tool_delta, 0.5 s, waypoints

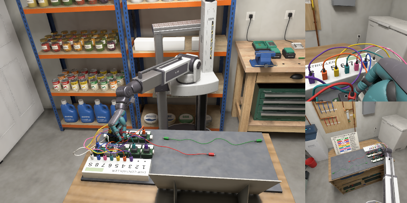R -209 821 978, 33 84 -43, -78 -1 -62, 0, tips 15 42 121, 16 63 122, 7 33 71, -8 29 64, -17 31 56. Base. Camera 925, -4 54 84, 100 7 0

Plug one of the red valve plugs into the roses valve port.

R510518512500504502500t506534479i506466485m500500499r500500499l500500501 B500500500
